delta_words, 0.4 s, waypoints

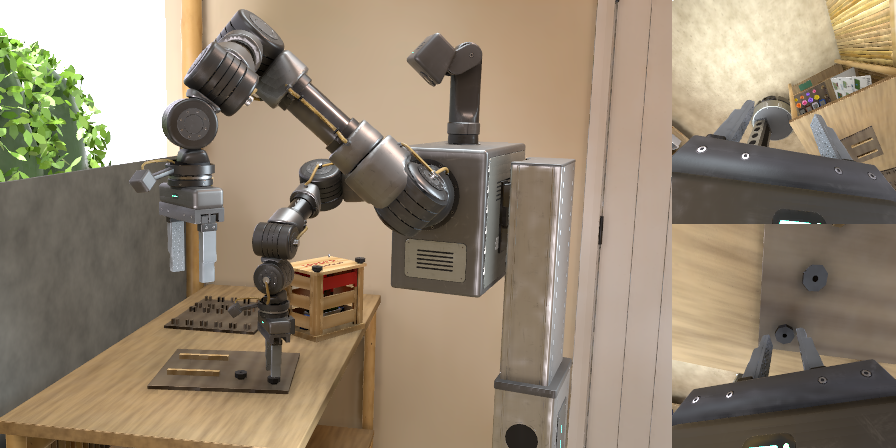R -128 573 1636, 0 100 0, -32 0 95, 35. L -205 236 1097, 1 100 0, -62 1 78, 80. Base. Camera 618, 0 15 99, 100 -2 0

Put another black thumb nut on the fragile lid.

R right 2 down 22 away 2 ccw 1 L right 0 B500500500
